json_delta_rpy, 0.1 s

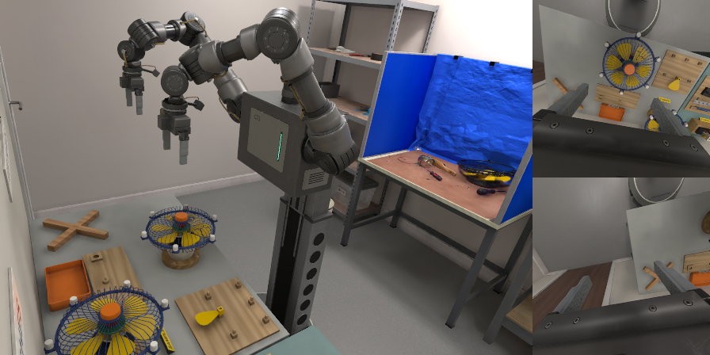R 434 -461 381, 0 0 -100, 0 100 0, 110. L 458 -11 366, 0 0 -100, 0 100 0, 110. Base. Camera 842 910 768, -57 -71 -42, -81 58 11

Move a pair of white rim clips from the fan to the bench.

{"right": {"position": {"x": -0.3, "y": -0.1, "z": 0.0}}, "left": {"position": {"x": 0.3, "y": -0.4, "z": -0.2}}, "base": {"forward": -0.1, "left": 0.0, "turn_left": 1.4}}
